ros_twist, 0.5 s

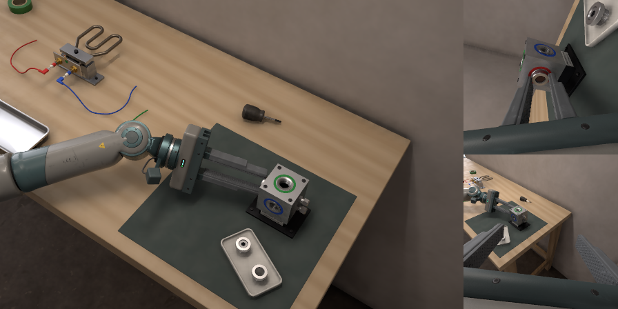R 440 -563 334, 73 54 -43, 57 -82 -7, 128. L 696 -171 65, 27 -95 -16, -44 3 -90, 29. Camera 125 -377 906, 56 26 -78, 48 -87 5

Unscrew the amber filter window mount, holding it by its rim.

right_twist: {linear: {x: 0.001, y: -0.001, z: 0.000}, angular: {x: 0.00, y: 0.00, z: 0.00}}
right_gripper: {position: 0.128}
left_twist: {linear: {x: 0.001, y: 0.000, z: -0.003}, angular: {x: 0.13, y: 1.77, z: 0.00}}
left_gripper: {position: 0.000}
